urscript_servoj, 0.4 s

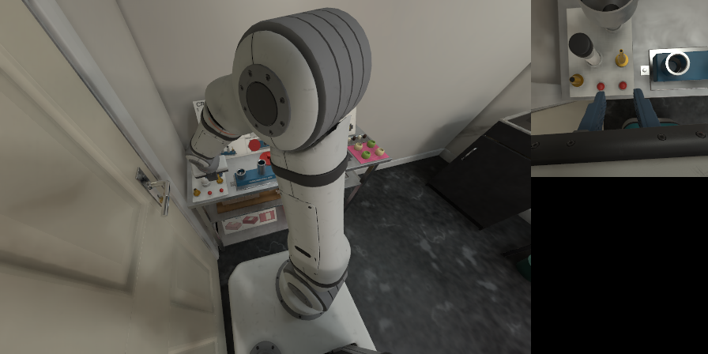R joints -33 11 127 -31 23 -125, 480 217 152, 42 3 -91, 8 -100 0, 36. Torso joints 409. Camera -2 131 676, 62 -15 -77, -24 -97 0
servoj([-0.5731, 0.1923, 2.2174, -0.5428, 0.4024, -2.1796])
rq_move(172)
set_torso([0.409])

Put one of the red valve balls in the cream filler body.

servoj([-0.5727, 0.1848, 2.2146, -0.5324, 0.4108, -2.1909])
set_torso([0.366])
